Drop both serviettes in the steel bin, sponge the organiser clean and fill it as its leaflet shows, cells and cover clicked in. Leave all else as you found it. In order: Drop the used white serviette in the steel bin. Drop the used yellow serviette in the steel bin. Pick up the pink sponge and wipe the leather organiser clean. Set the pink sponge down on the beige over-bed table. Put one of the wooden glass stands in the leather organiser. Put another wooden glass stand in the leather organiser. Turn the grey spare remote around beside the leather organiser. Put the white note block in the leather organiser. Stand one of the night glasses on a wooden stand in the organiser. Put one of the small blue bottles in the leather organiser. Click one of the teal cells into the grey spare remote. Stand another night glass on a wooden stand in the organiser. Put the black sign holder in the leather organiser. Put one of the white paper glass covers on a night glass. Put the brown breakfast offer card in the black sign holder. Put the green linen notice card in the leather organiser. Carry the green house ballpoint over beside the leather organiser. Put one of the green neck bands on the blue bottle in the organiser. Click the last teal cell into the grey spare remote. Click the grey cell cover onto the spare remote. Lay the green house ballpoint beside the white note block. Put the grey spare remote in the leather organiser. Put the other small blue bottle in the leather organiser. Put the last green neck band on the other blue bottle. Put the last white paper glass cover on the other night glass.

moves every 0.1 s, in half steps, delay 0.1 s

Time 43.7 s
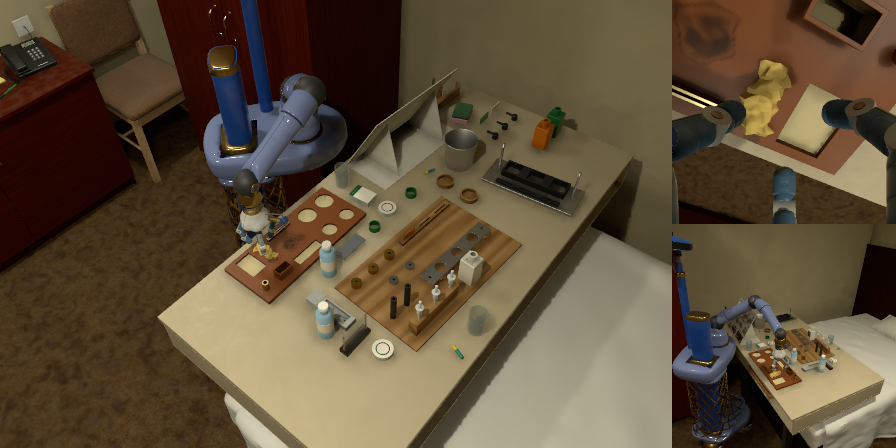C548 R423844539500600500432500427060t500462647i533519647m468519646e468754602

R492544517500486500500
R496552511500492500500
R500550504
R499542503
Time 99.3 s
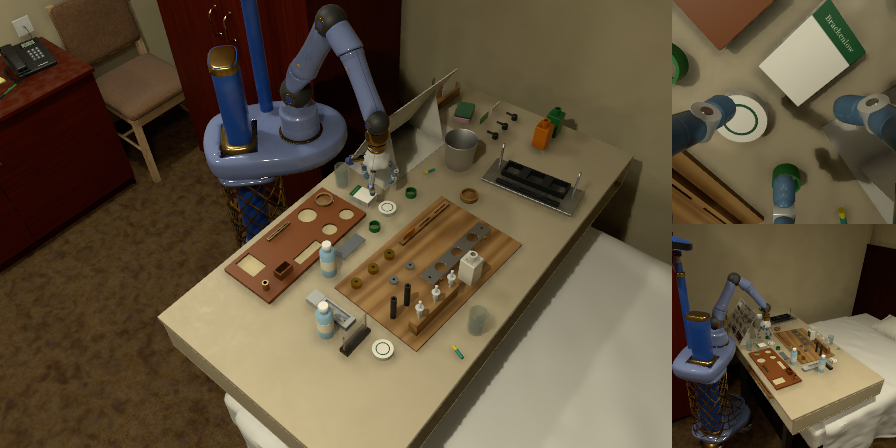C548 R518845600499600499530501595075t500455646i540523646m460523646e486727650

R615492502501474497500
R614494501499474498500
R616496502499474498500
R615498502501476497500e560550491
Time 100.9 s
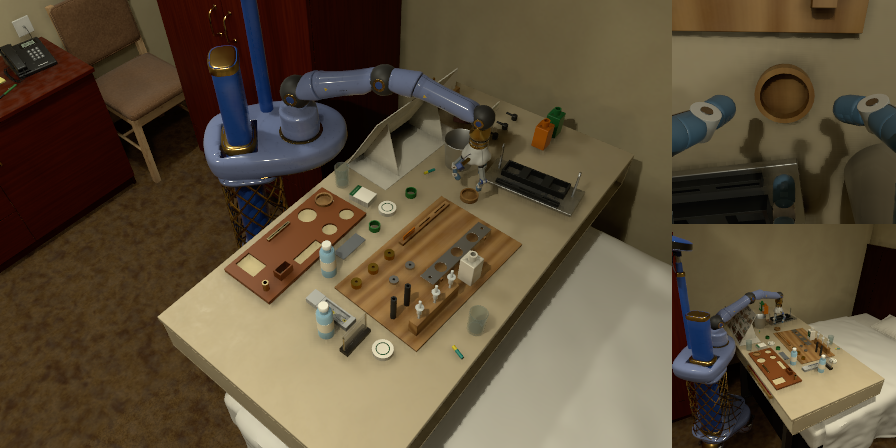C548 R595846601500600499472501596075t500455646i540523646m460523646e523772639

R499502498
R499512498
R499526498501500502500
R497546499
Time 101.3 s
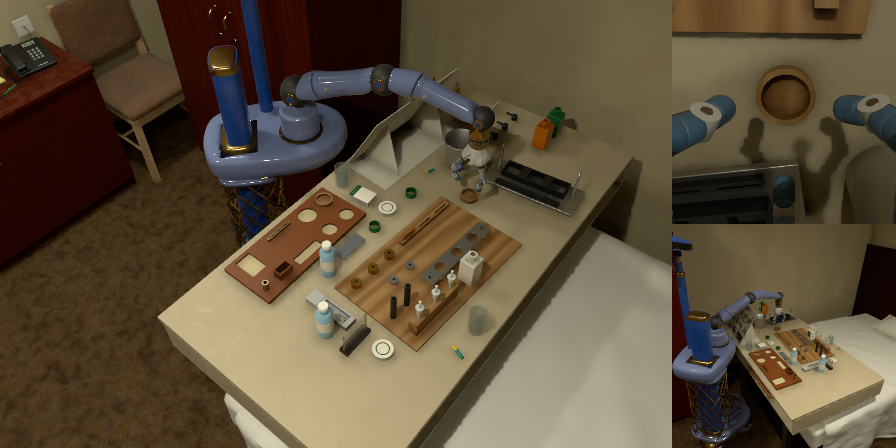C548 R595847601501600499472501596075t500455646i540523646m460523646e523772639

R497560497
R497562499502500499500
R500556500
R500538500
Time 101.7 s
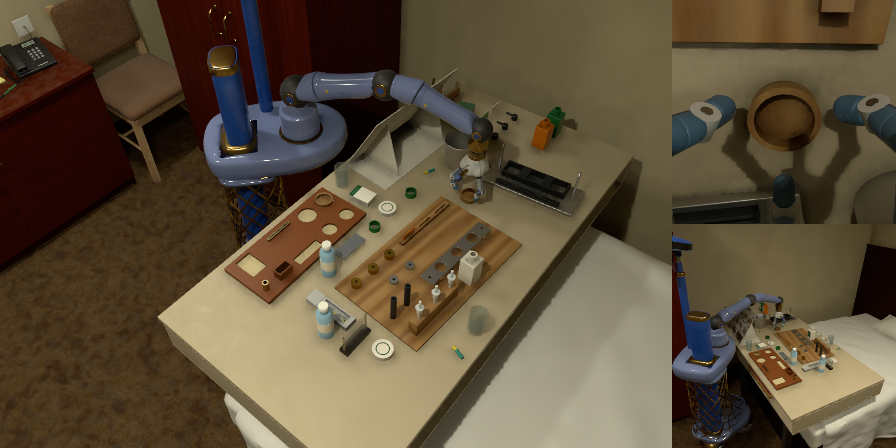C548 R594858600500600500472500596075t500455646i540523646m460523646e525777638

R500520500
R500508500
hold
R500500500
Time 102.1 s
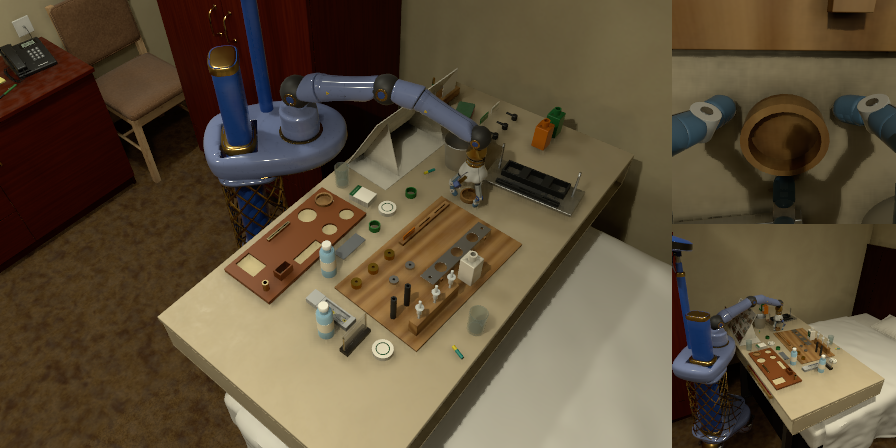C548 R594864600500600501472499596075t500455646i540523646m460523646e525780638

hold
Rt500503500i498498500m502499500
Rt500505500i496497500m504497500
hold
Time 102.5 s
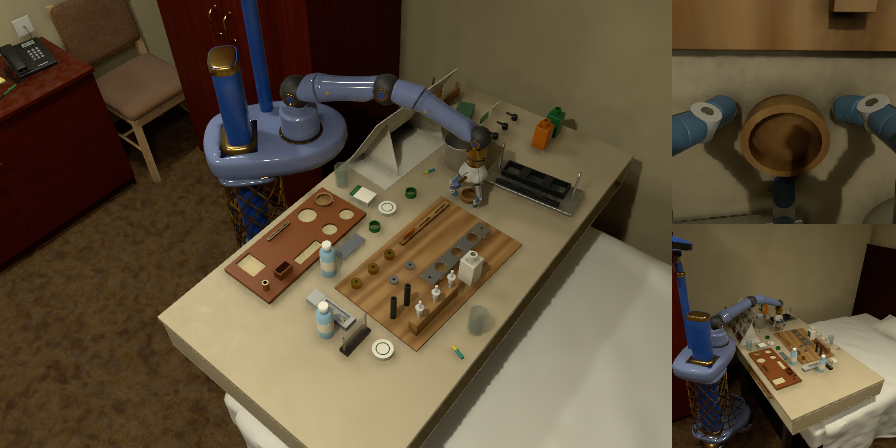C548 R594864600500600501472499596074t500456646i539523646m461523646e525780638

Rt500505500i496498500m504498500
Rt500505500i496498500m504498500
Rt500505500i496498500m504498500
Rt500505500i496498500m504498500
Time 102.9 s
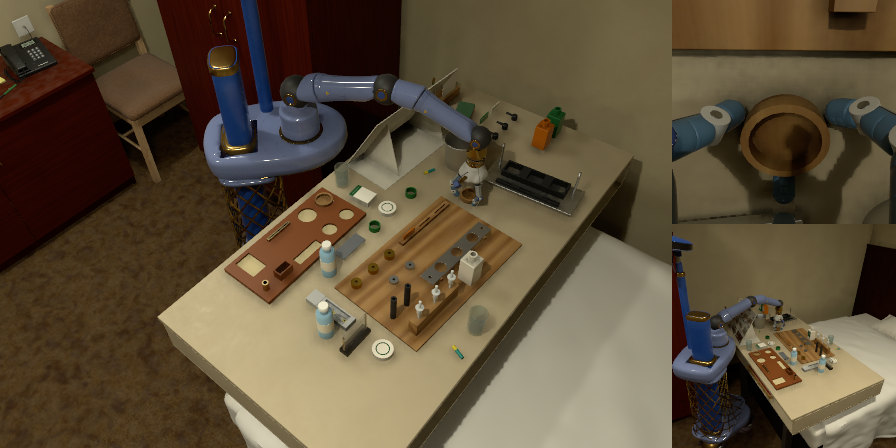C548 R594864600500600501472499596062t500462647i534520646m465520647e525780638

Rt500505500i496498500m504498500
Rt500502499
Rt500507498i490494497m511494497
Rt500513496i482489494m518489494
Rt500515495i480488492m520488492
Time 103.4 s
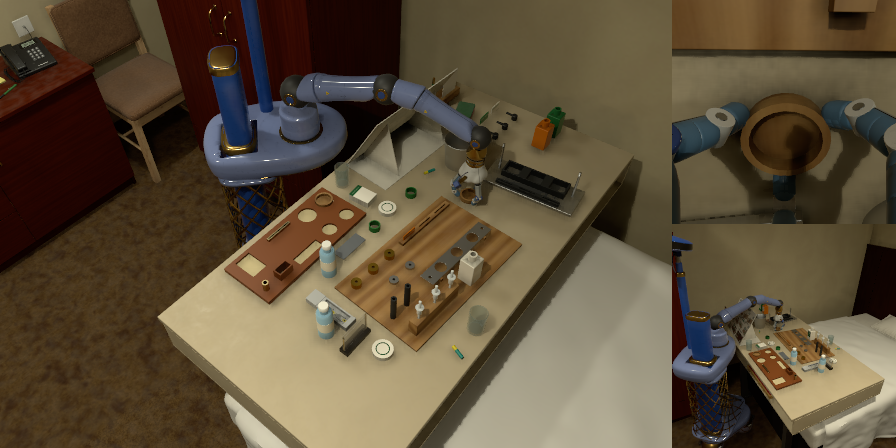C548 R594864600500600501472499596057t500465646i532518646m468519647e525780638

Rt500515495i481489493m519489493
Ri481490493
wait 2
R500494500
R498486501
R495472502
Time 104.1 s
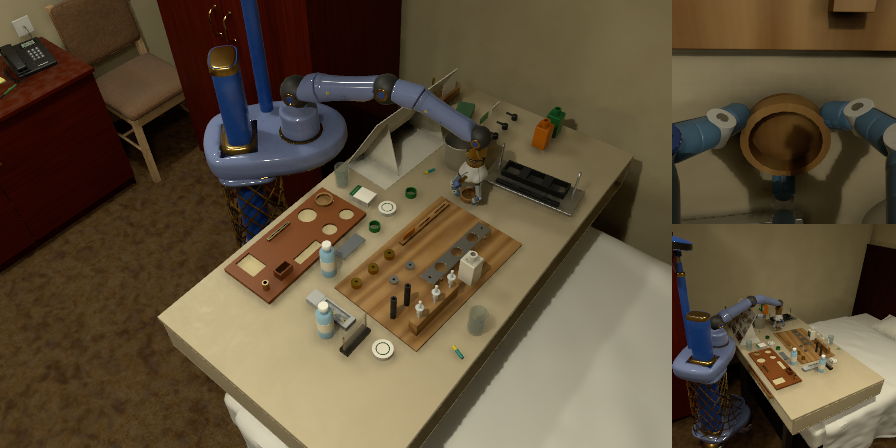C548 R594863600500600501472499596055t500466646i531518646m468518646e525779638

R490458507
R481436511
R471420515e476422526
R460406519e468412531
